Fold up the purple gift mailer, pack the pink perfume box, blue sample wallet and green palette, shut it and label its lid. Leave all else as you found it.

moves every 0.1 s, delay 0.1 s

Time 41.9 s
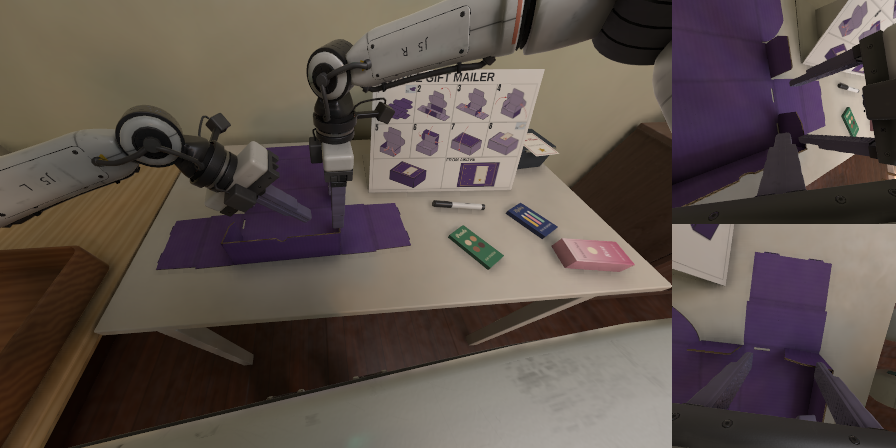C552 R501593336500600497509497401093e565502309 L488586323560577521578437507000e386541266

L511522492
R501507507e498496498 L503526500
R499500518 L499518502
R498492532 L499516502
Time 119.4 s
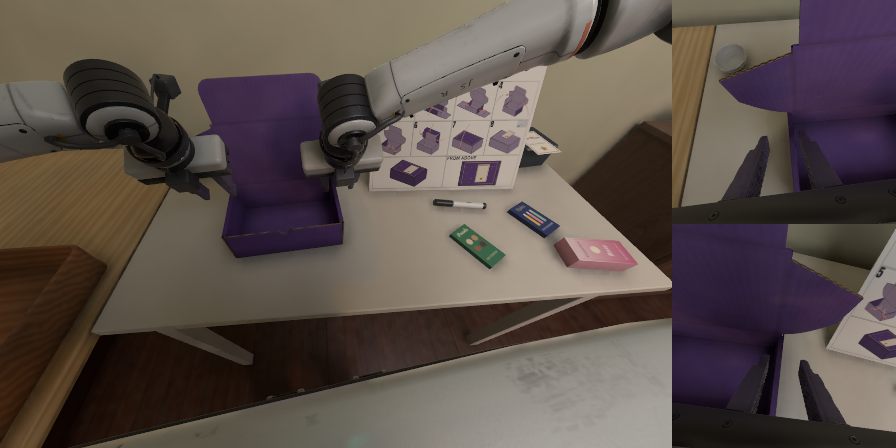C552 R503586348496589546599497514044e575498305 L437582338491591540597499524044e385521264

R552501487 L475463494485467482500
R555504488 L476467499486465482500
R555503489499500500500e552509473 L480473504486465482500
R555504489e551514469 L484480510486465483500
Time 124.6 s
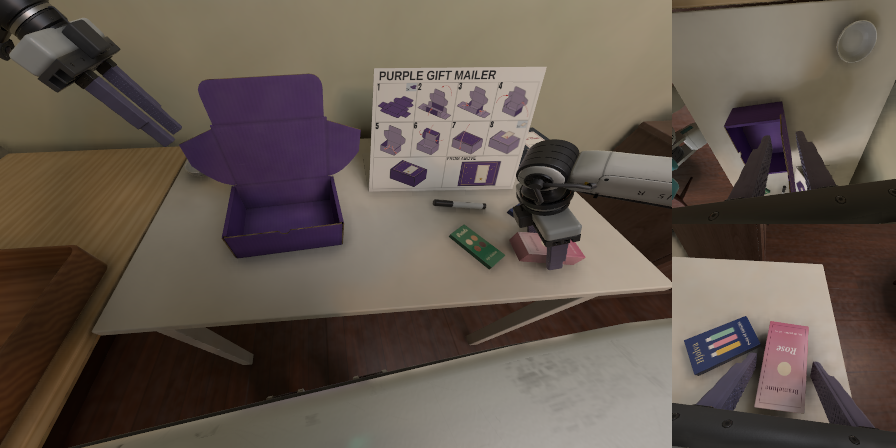C552 R621609318556583495492500400081e632531269 L422558351545589504485503599036e399517276

hold
hold
R500499500500500500495
hold
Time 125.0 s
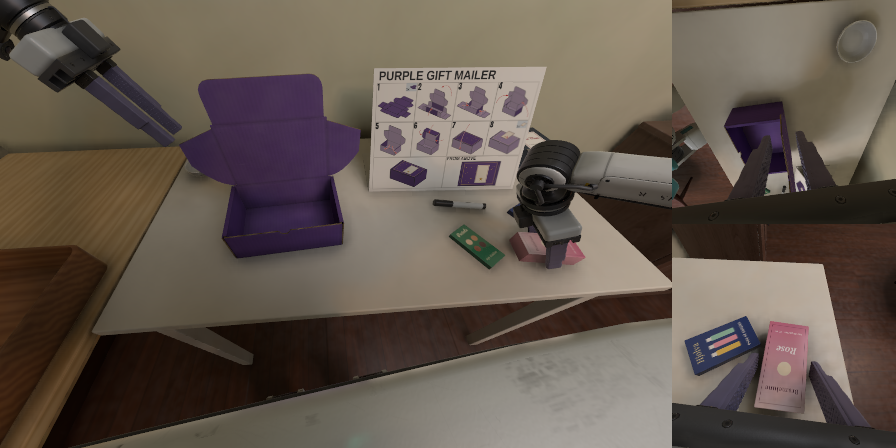C552 R621609318556583496492501400076e632531269 L422558351545589504485503599036e399517276

R500500500500500500495
hold
R500500500499500500495
hold
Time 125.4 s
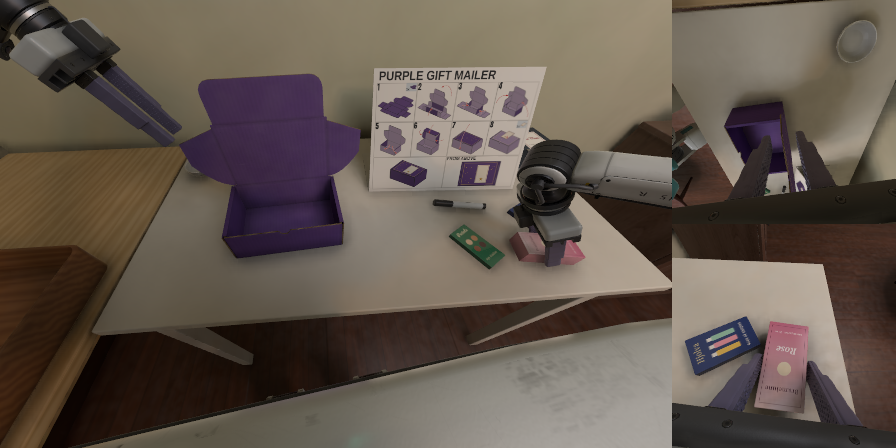C552 R621609318556583496492501400066e633531269 L422558351545589504485503599036e399517276

R500500500500500500495
hold
hold
R500499500
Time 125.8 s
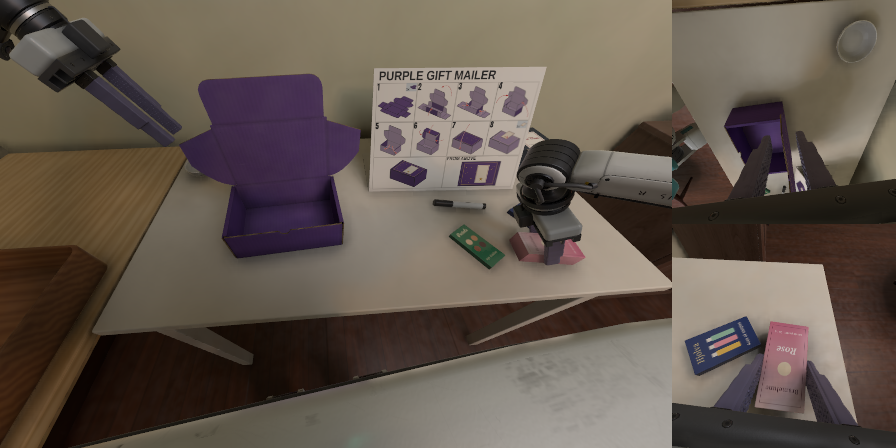C552 R621609319556583496492500400059e632531269 L422558351545589504485503599036e399517276

R500497500500500500495
R500490500
R499482500
R499472500
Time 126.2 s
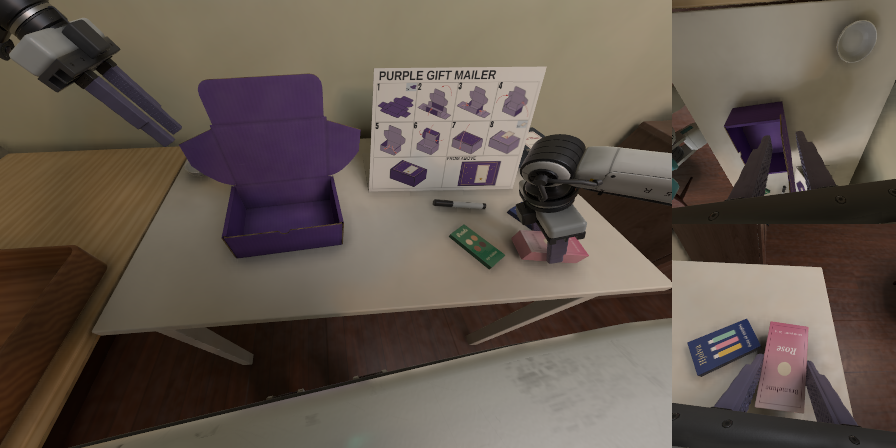C552 R621606318556583496492500400059e633531268 L422558351545589504485503599036e399517276

R500463500
R500459500
R500461500
R500476500
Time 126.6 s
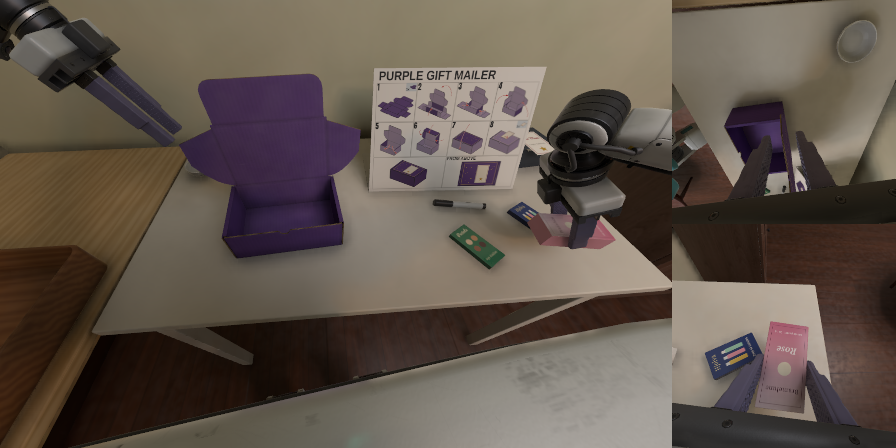C552 R621590318555583496492500400059e634529266 L422558351545589504485503599036e399517276

R500492500500500499500
hold
hold
R476499504500492500500e494490512
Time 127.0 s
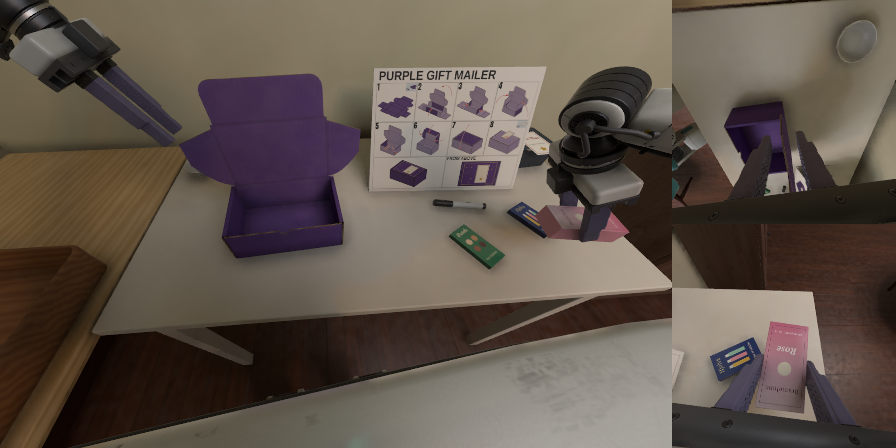C552 R621586318556583496492500400059e634529266 L422558351545589504485503599036e399517276

R452499507500484500500
R443498509500481499500
R443499508499482500500
R442499508499482501500e474482535
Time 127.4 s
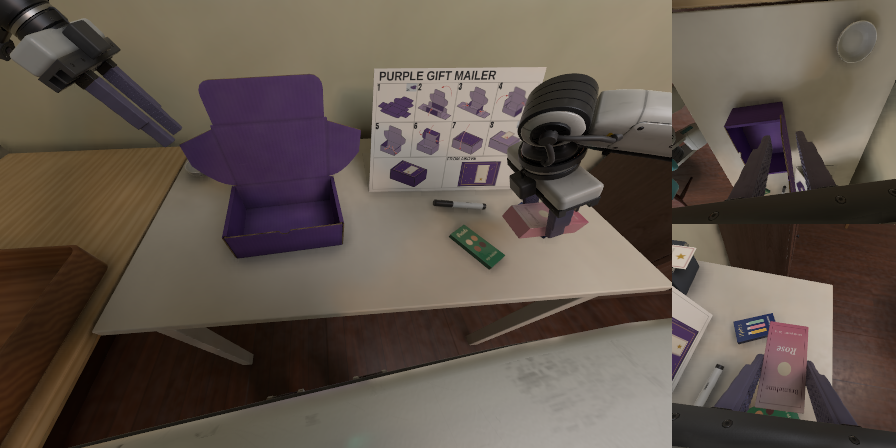C552 R605585321557582507511500401059e629523275 L422558351545589504485503599036e399517276

R442499508500481501500e470482534
R442498508500481501500e467481532
R441499508500481501500e462476530
R441499508500481501500e458479528
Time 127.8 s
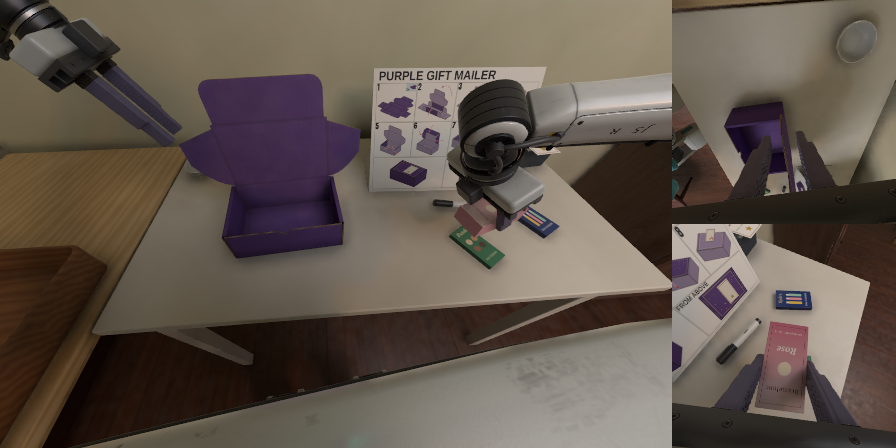C552 R576584325552582524542500409059e615515290 L422558351545589504485503599036e399517276

R441498508500482501500e457487526
R442498508499482501500e458490522
R441499508500481501500
R441498508500481500500
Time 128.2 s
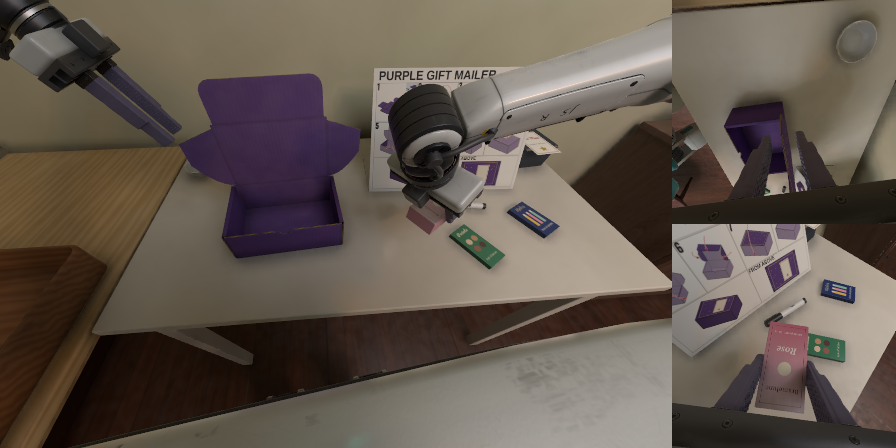C552 R550584328543583537565500424059e596508302 L422558351545589504485503599036e399517276

R441498508500481500500
R441498507500481501500
R441499507500481501500
R441498507500481501500
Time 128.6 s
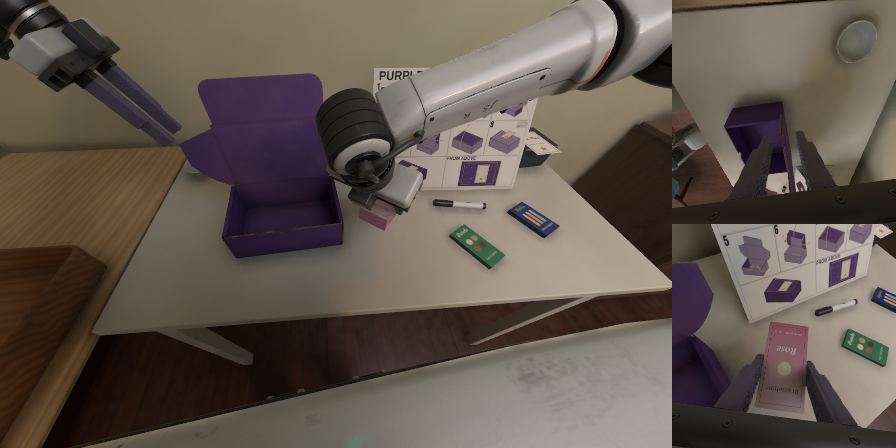C552 R524583331531583547584499446059e577507308 L422558351545589504485503599036e399517276

R441498507500481501500
R441498507500481501500
R441498507501481500500
R441498506501482500500e466500498
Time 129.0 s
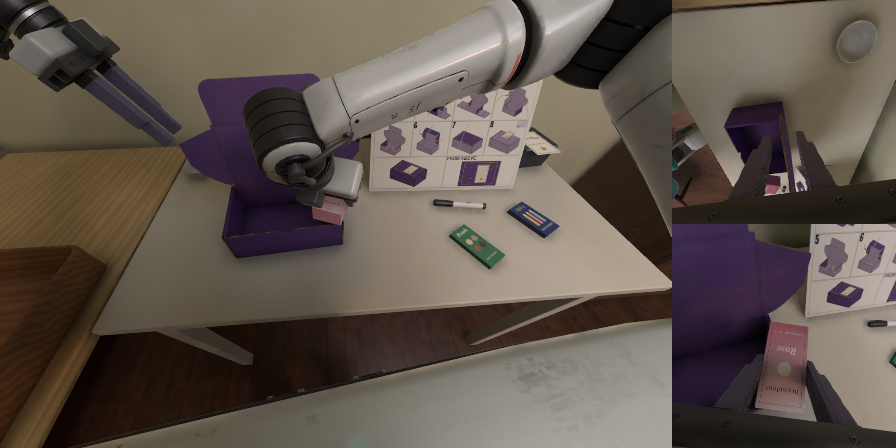C552 R498582334516583553596499472059e561507310 L422558351545589504485503599036e399517276

R441498506500482501500e469506498
R441498506500481501500e472512499
R443500506500481501500e472510497
R451508505501484501500
